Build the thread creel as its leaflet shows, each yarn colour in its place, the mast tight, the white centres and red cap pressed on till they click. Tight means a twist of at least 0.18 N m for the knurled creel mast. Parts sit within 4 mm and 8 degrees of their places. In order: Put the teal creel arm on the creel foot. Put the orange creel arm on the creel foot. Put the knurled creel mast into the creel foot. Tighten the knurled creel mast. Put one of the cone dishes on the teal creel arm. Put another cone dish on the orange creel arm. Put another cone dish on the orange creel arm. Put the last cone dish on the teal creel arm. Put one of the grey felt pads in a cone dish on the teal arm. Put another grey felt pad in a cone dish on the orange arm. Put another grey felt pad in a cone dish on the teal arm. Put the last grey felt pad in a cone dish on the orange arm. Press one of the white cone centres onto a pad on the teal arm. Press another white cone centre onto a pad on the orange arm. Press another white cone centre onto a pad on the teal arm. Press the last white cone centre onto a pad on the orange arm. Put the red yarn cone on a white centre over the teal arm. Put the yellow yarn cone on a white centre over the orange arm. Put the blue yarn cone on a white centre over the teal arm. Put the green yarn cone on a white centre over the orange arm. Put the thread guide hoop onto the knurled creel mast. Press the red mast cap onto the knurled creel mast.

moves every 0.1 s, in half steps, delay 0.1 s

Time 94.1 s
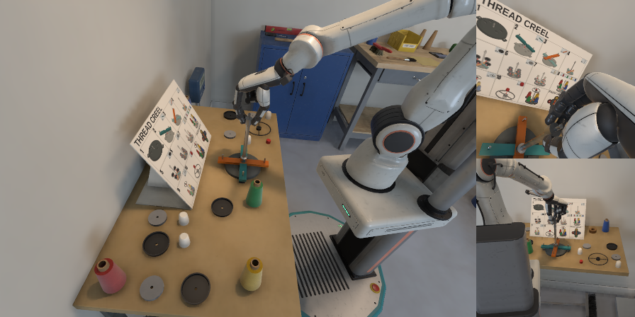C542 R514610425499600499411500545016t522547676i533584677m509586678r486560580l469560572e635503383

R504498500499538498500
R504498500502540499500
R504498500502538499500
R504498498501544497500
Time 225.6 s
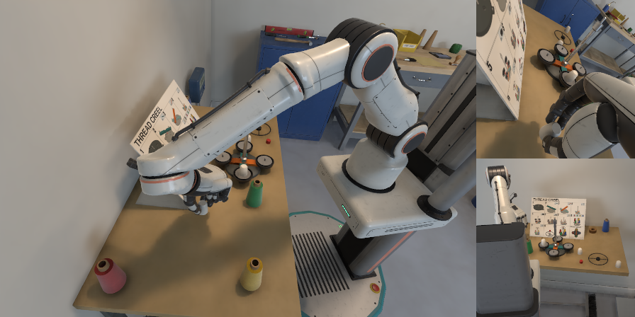C542 R483644359499600498551502586019t522546676i533587677m508587677r486559581l469559573e554533363

R581464592503498496500r499502499
R584470593503496496500
R584476593503494496500
R587480596504494498500
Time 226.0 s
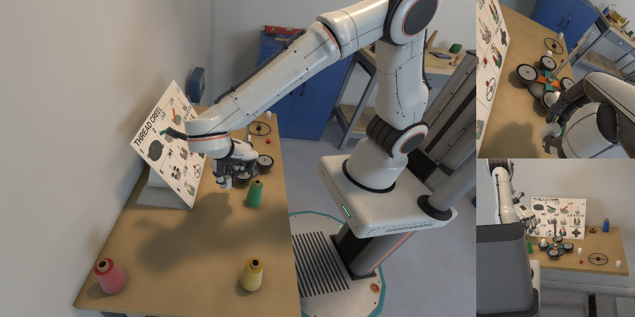C542 R498637377499600498550502587019t522546676i534587677m509587677r486560580l469559572e570516374

R587486594504492498500
R586494597503488496500
R580500599503486496500
R577510601504484498500
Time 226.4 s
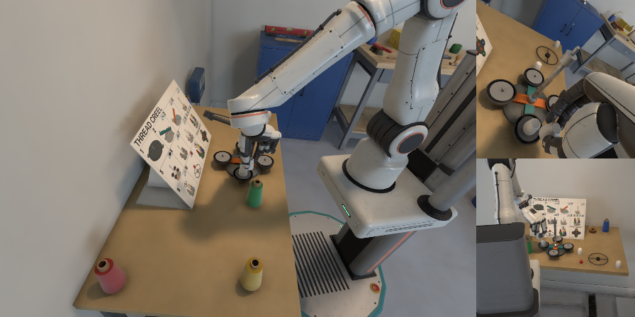C542 R516635397499600498544503590019t522546676i534587677m509587677r485561580l469559572e588506383

R570520597504482498500
R557528584504484498500
R543532568504486498500
R527532543504490500500
